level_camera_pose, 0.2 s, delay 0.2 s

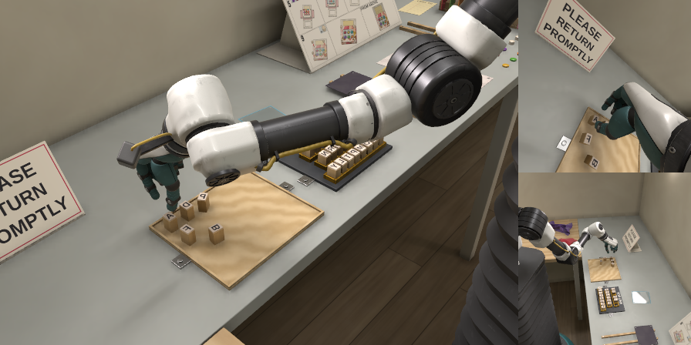R -170 527 636, 0 100 0, -72 0 69, 14, tips 15 26 125, 15 67 125, 6 43 74, -10 40 66, -21 39 60. Base. Camera 604, -2 60 80, 100 3 0
R457632409500600500428500569014t500500500i500500500m500500500r500500500l500500500 B500500500

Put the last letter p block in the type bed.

R459631410500600500428500569014 B498500500
